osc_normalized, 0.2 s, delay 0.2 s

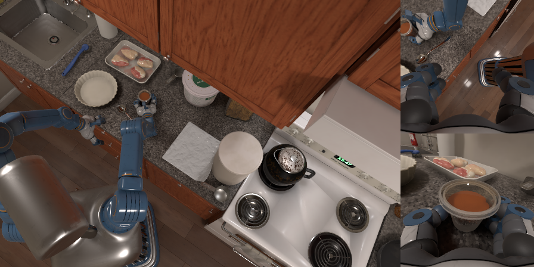R 674 -296 25, 98 -1 -20, 0 -100 7, 46, tips 0 -34 115, 16 37 117, -16 32 116. L 425 -65 227, -3 -53 -85, -100 7 0, 78, tips 0 52 116, 15 -49 118, -15 -49 118. Camera -145 -278 1534, 34 -18 -92, -20 -97 11

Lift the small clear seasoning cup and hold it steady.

[-0.019, 0.011, 0.130, 0.006, -0.010, 0.014, 0.45, 0.000, 0.000, 0.000, 0.000, 0.000, 0.000, 0.000, 0.000, 0.000, 0.035, -0.047, -0.013, 0.065, -0.012, 0.000, -0.38, 0.000, 0.000, 0.000, 0.000, 0.000, 0.000, 0.000, 0.000, 0.000]
